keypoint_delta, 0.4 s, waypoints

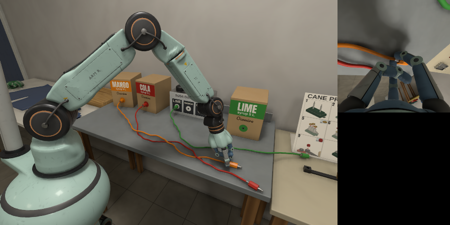R 227 517 573, 31 94 -16, 82 -34 -45, 18, tips 0 28 102, 11 3 147, -10 4 148. Base. Camera 532, -1 44 90, 100 2 0

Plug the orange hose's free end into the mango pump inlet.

R500501500503499499495502503t500499499i479502490m515502492 B500500500
